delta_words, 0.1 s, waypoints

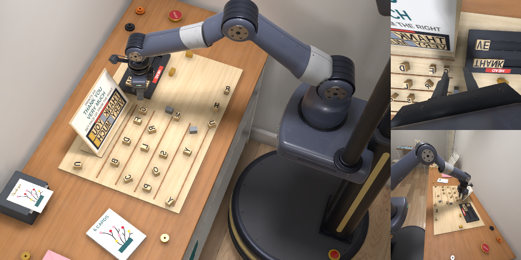R -122 1531 1150, -1 100 0, -2 0 100, 36. Base. Camera 1617, 3 84 55, 100 -4 0

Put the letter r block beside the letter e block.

R right 15 near 47 cw 32 B501499500
